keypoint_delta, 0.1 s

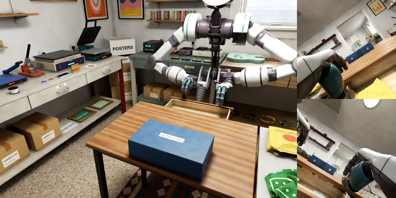R 272 608 1451, -40 48 -78, -22 -88 -42, 8, tips 22 44 153, 30 74 154, 6 70 154. L 475 607 1245, -29 77 -57, 36 64 68, 70, tips 22 -13 153, 30 -103 154, 5 -103 154. Base. Camera 1456, -1 42 91, 100 2 0

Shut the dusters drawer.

R515526531490463482495468492t500501500i500498500m500500500 L514501503494495489497488494t500500500i500500500m500500500 B500500500
